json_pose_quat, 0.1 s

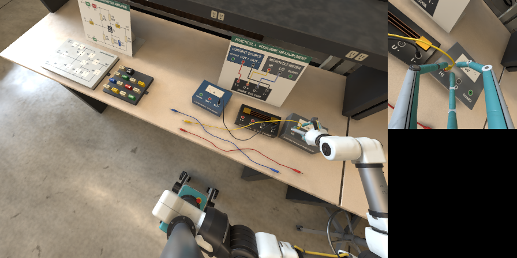R 673 -324 112, 60 9 -80, 24 -97 7, 25, tips 0 -19 199, 16 9 199, -16 9 200. Base. Camera 158 16 850, 32 18 -93, 48 -88 -1
{"arm": {"position": [0.673, -0.324, 0.112], "rotation": [0.003, -0.939, -0.126, -0.319], "gripper": 0.025, "thumb": [0.000, -0.019, 0.199], "index": [0.016, 0.009, 0.199], "middle": [-0.016, 0.009, 0.200]}, "base": [0.000, 0.000, 0.000]}

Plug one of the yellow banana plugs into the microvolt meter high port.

{"arm": {"position": [0.674, -0.320, 0.115], "rotation": [0.017, -0.975, -0.170, -0.141], "thumb": [0.000, -0.020, 0.199], "middle": [-0.016, 0.009, 0.199]}}
